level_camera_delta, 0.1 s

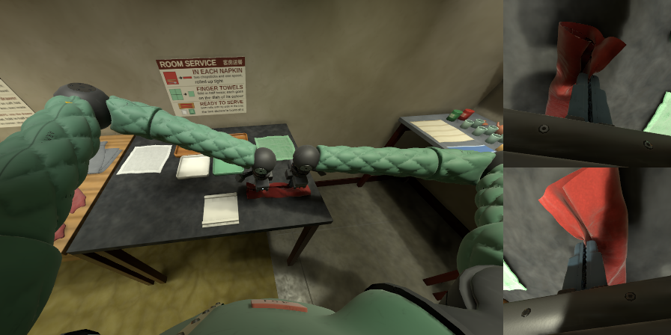R 177 588 462, -3 97 24, 11 24 -96, 2. L 32 588 449, -2 97 24, -11 -24 96, 2. Base. Head -7 46. Camera 1439, 0 72 69, 100 0 0

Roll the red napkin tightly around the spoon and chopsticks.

R501500491505500501498 L502500491506500501498 B500500500 E500500
